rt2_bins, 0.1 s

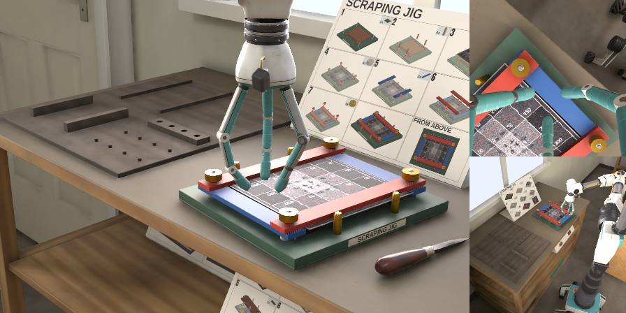R 341 -497 90, 0 0 -100, 9 100 0, 41, tips 0 -27 200, 23 13 199, -23 13 199. Base. Camera -529 -984 508, 80 49 -36, 52 -85 0

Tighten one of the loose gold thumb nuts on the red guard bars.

0 126 123 128 128 128 162 196 128 128 128 128 128 128 128 128 128 128 128 128
